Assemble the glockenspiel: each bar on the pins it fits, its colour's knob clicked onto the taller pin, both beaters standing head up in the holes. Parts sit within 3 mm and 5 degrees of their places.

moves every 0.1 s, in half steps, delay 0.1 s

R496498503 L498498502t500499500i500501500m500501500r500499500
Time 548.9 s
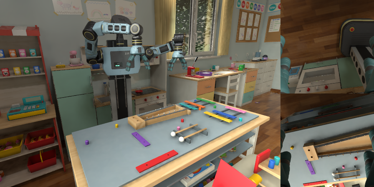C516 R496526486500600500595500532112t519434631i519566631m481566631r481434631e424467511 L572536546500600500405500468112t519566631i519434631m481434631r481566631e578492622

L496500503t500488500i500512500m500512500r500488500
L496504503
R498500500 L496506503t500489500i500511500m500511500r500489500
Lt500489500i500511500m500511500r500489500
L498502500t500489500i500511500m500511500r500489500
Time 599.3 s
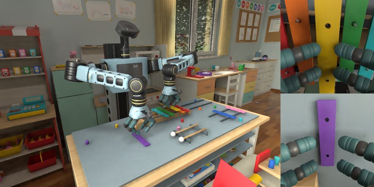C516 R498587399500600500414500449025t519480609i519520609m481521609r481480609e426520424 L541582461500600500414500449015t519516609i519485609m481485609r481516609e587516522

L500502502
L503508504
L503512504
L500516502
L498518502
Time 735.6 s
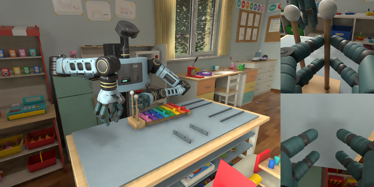C516 R467566392490599510429500430025t519480631i519521631m481520631r481480631e408514428 L490566438431499428428501569006t519511631i519489631m481489631r481511631e579571534

L500506502m500502500
hold
hold
Lt500501500i500499500m500499500r500501500
hold
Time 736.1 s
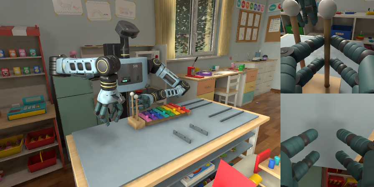C516 R467566392490599510429500430025t519480631i519521631m481520631r481480631e408514428 L490567438431499428428501569007t519512631i519488631m481488631r481512631e579572535

hold
Lt500501500i500499500m500499500r500501500
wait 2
Lt500501500i500499500
Lm500499500r500501500
hold
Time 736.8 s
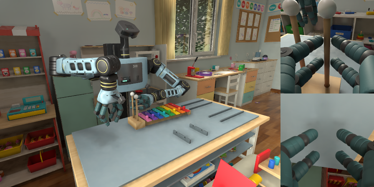C516 R467566392490599510429500430025t519480631i519521631m481521631r481480631e408514428 L490567438431499428428501569010t519513631i519487631m481487631r481513631e579572535

Lt500501500i500499500
hold
Lm500499500r500501500
Lt500501500
Li500499500
Lt500504500i500496500m500496500r500504500
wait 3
L506498509
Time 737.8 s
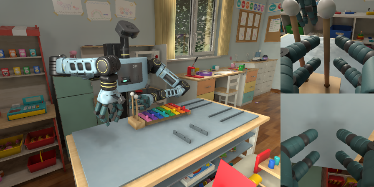C516 R467566392490599510429500430025t519480631i519521631m481520631r481480631e408514428 L490567438431499428428501569020t519518632i519482631m481482631r481518631e579572535

L515498520
L532496535
L549494553
L557474563
L559442563
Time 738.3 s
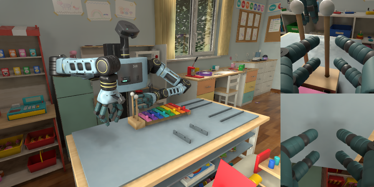C516 R467566392491599510429500430025t519480631i519521631m481521631r481480631e408514428 L495567444431499428428501569020t519518632i519482631m481482631r481518631e582569540

L555416560
L550404557
L545412551
L538432544
L528458532
